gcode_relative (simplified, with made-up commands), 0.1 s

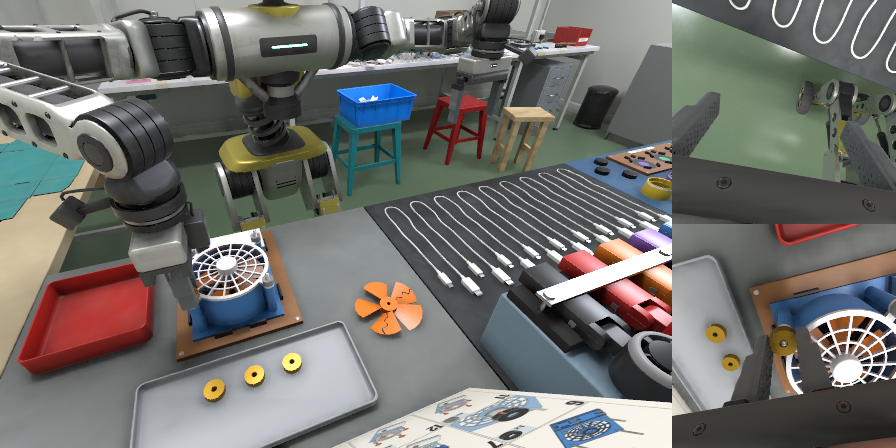R 445 -294 896, 0 0 -100, -99 14 0, 22. L 266 381 971, 0 0 -100, 0 -100 0, 110. Base. Camera 789 -259 1223, -70 38 -60, 47 88 0

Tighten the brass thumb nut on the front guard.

T1 G91 G1 X0.0 Y0.0 Z0.0 A0.1 B-0.2 C-12.9 S0.2
